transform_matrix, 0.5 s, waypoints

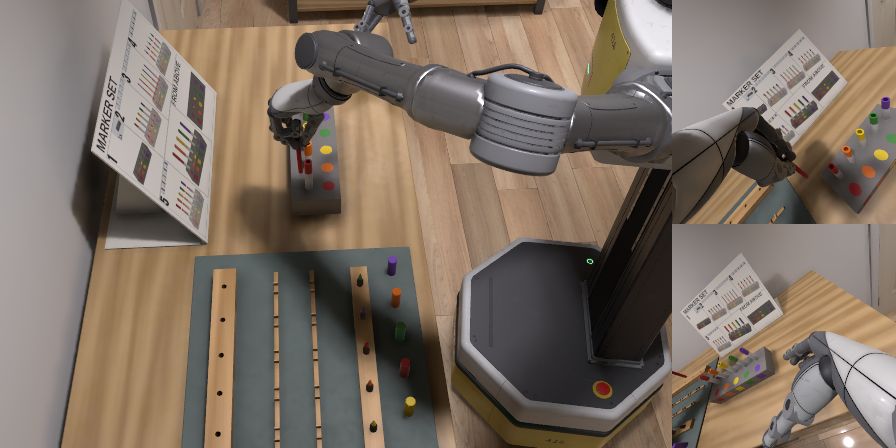R 526 -187 139, -2 90 -43, 91 -16 -38, 104, tips 9 -10 133, 25 112 135, 6 113 135, -11 113 131. L 642 204 223, 0 0 -100, -99 12 0, 0, tips 17 -42 134, 26 -58 136, 6 -54 135, -11 -44 66. Base. Camera 460 1104 1145, 8 -62 -78, -99 -13 0
right matrix: 0.410 0.912 -0.017 0.526 0.395 -0.161 0.905 -0.187 0.822 -0.378 -0.426 0.139; gripper: 0.104; thumb: 0.009 -0.010 0.133; index: 0.025 0.112 0.135; middle: 0.006 0.113 0.135; ring: -0.011 0.113 0.131
left matrix: -0.116 -0.993 0.002 0.642 -0.993 0.116 0.004 0.204 -0.004 -0.001 -1.000 0.223; gripper: 0.000; thumb: 0.017 -0.042 0.134; index: 0.026 -0.058 0.136; middle: 0.006 -0.054 0.135; ring: -0.011 -0.044 0.066
base: 0.000 0.000 0.000

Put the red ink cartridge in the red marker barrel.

right matrix: 0.409 0.912 -0.016 0.526 0.395 -0.161 0.905 -0.187 0.822 -0.377 -0.426 0.139; middle: 0.007 0.113 0.135
left matrix: -0.197 -0.980 0.003 0.634 -0.980 0.196 -0.005 0.158 0.005 -0.004 -1.000 0.208; thumb: 0.017 -0.046 0.133; index: 0.025 -0.055 0.135; middle: 0.006 -0.053 0.134
